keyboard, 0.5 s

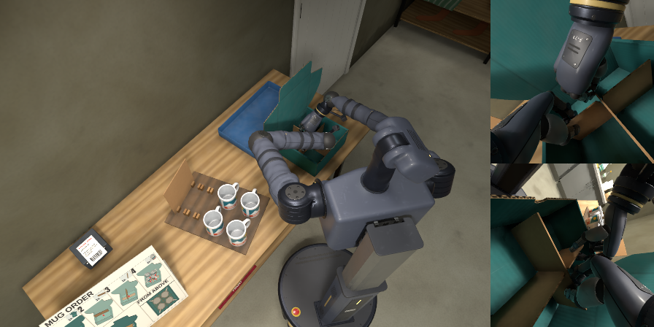R 210 1373 1056, -37 89 25, -52 3 -86, 0, tips 15 39 124, 23 53 125, 6 50 125, -10 43 56, -22 42 51. L 194 1375 971, -9 99 7, 71 11 -70, 0, tips 15 -39 124, 24 -53 126, 5 -52 123, -10 -43 56, -22 -41 51. Base. Camera 1451, -5 84 54, 100 6 0

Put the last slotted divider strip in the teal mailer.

R> r17 z8 thumb 2 -17 4 index 1 11 3 middle 1 12 4 L> r16 z8 thumb -1 18 4 index 2 -12 2 middle 0 -13 3
